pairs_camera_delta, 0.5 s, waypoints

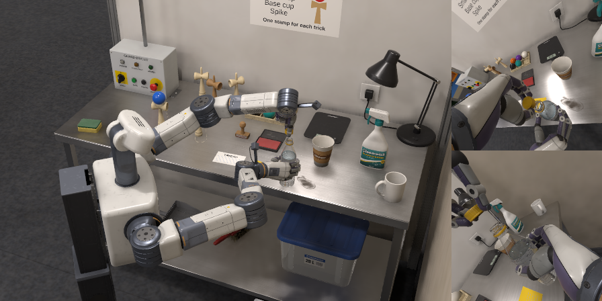R 244 37 2280, 41 -28 87, 90 24 -35, 53, tips 15 13 124, 21 80 125, 4 81 126, -13 81 121, -27 76 109. L 240 -75 2202, 2 81 59, -8 59 -80, 23, tips 14 -27 124, 24 -65 125, 6 -66 125, -10 -43 56, -22 -42 51. Base. Camera 1504, -2 -81 -59

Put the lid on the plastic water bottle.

R: position x=-6 y=+7 z=+8 rotation rx=+0.0 ry=-0.1 rz=+0.0 grip=-14 thumb thumb_x=+3 thumb_y=+39 thumb_z=-10 index index_x=-1 index_y=-22 index_z=-4 middle middle_x=+0 middle_y=-13 middle_z=-2 ring ring_x=+1 ring_y=-4 ring_z=+0 little little_x=+0 little_y=+0 little_z=+0 | L: position x=+0 y=+16 z=+12 rotation rx=-0.4 ry=-15.5 rz=-11.4 grip=-15 thumb thumb_x=+2 thumb_y=-17 thumb_z=-5 index index_x=-2 index_y=+9 index_z=-2 middle middle_x=+0 middle_y=+9 middle_z=-3 ring ring_x=+0 ring_y=+0 ring_z=+0 little little_x=+1 little_y=+1 little_z=+1
